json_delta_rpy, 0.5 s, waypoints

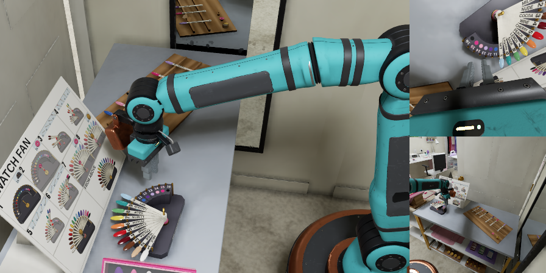R 703 -118 860, 0 0 -100, 59 81 0, 18. Camera 697 738 1729, -11 -74 -66, -99 12 3

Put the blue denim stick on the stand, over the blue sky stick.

{"arm": {"position": {"x": 29.5, "y": -199.4, "z": -0.7}, "rotation": {"roll": 0.1, "pitch": 0.1, "yaw": -0.5}}}
